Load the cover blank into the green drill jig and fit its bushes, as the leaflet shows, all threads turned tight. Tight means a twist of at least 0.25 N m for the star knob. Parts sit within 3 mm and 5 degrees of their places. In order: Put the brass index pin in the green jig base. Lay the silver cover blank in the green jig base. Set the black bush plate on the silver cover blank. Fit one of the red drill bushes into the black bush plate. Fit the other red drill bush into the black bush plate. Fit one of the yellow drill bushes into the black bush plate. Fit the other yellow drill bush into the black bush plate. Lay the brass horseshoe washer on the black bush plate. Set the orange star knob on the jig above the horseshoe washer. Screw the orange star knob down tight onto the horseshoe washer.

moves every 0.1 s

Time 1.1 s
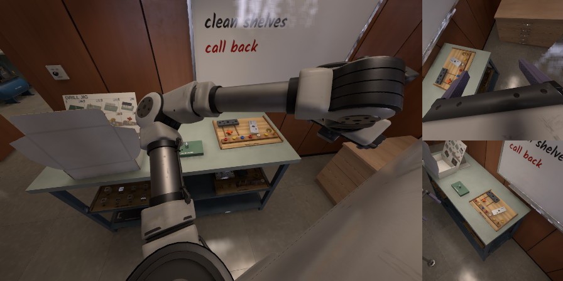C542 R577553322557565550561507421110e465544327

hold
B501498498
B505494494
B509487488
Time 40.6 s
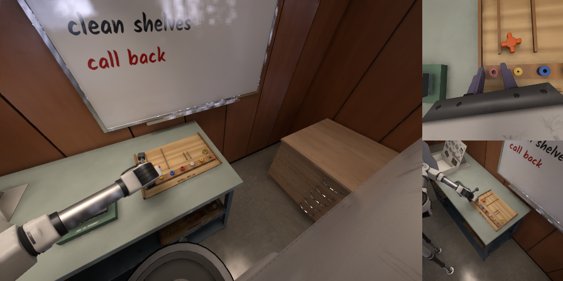C542 R422641342463582544577500564035e398571242

R500511499
R500510500
R500507501
R500504500
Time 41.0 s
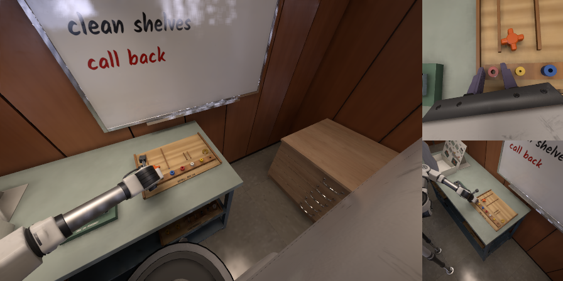C542 R422645342463582544577500564035e398574242

hold
hold
R500500500500500500465
hold
hold
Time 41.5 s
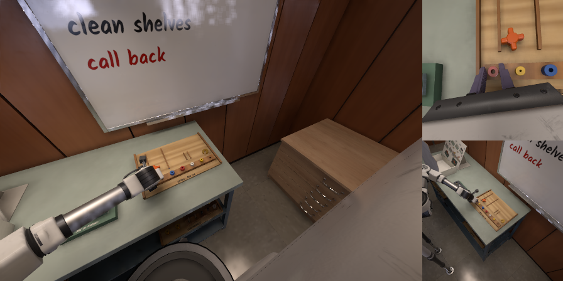C542 R422645342463582544577500564028e398574242

hold
hold
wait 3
R500494500
R500485500
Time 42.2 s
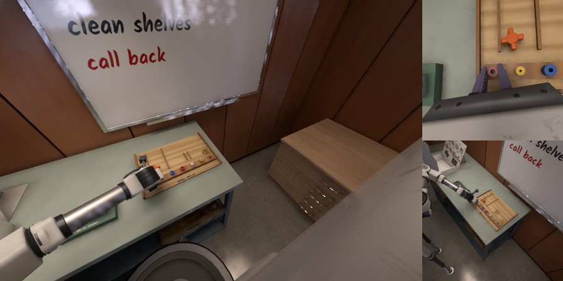C542 R422644342463582544577500564021e398573242

R499472499e502479498
R496462498500499500500
R486461491500497500500
R474468483500494500500
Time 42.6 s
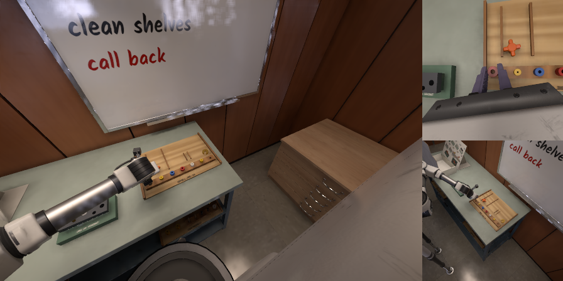C542 R421633341463582544576500565021e399565238

R460480473500491500500
R450491465500489500500
R444498461500487500500e513495454
R443500461500487501500
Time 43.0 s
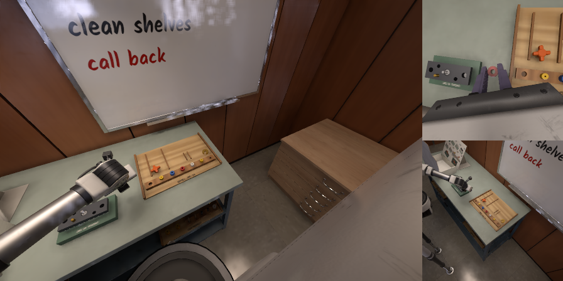C542 R401626327457582537565500576021e403561219

R443500461500487501500
R443500460500487500500
R444500461500488500500
R447500463499488500500e511498479
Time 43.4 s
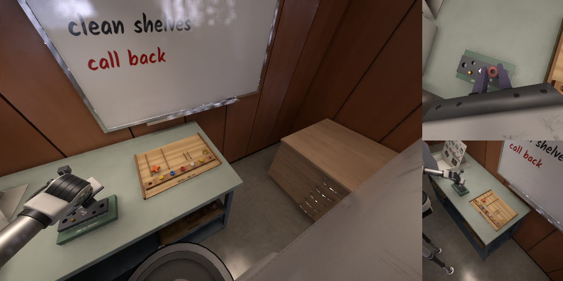C542 R377626311450582529550500587021e409561205

R455504468499489500500e508500484
R463509474500491501500e505504490
R474512482500494501500
R485512489
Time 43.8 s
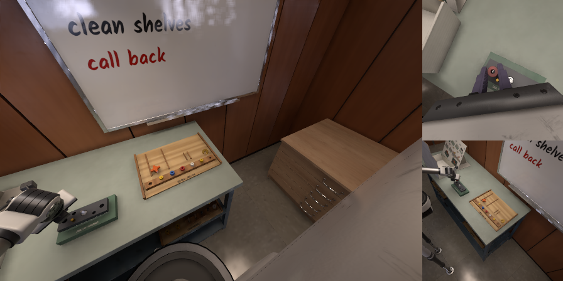C542 R361629299447582522538500592021e411562200

R494508495500499500500
R498505498
hold
hold
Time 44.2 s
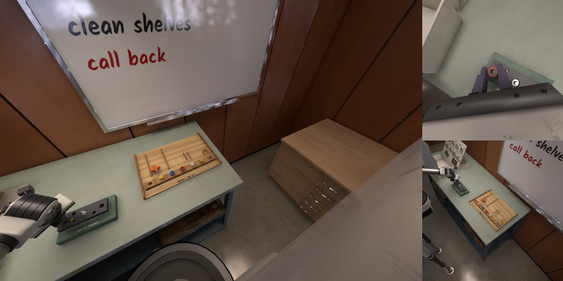C542 R359631298447582521537500593021e411564200

hold
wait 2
R499503500
R499506501
R499507501
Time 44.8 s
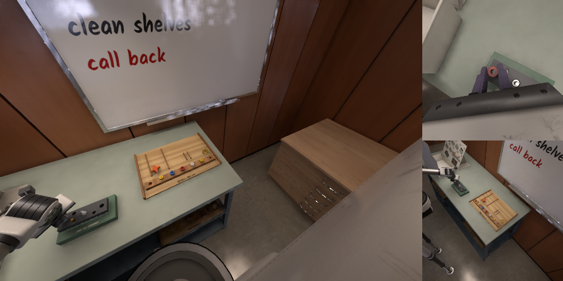C542 R359632298447582521537500593021e411565200

R499505501
R499504500
R500505500
R500506500
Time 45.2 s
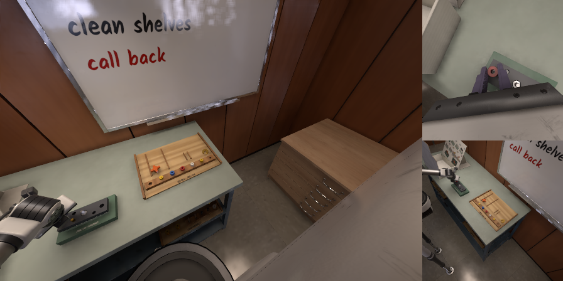C542 R358634298447582521537500593021e410566200

R500507500
R500507500
R500506500
R500504500
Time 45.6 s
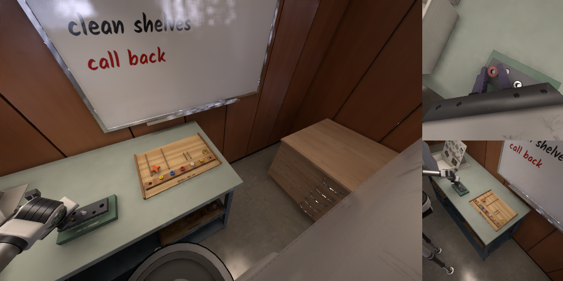C542 R358637298447582521537500593021e410568200

hold
R500501500
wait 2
R500500500500500500510
R500500500500500500508
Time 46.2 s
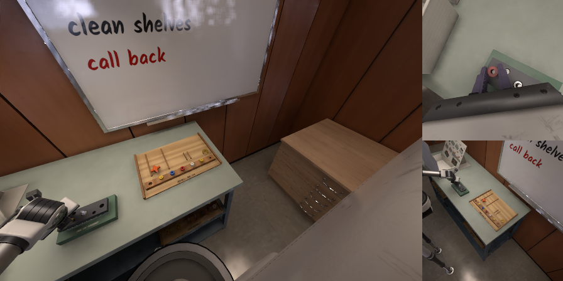C542 R358638298447582521537500593023e410568200

hold
hold
hold
hold
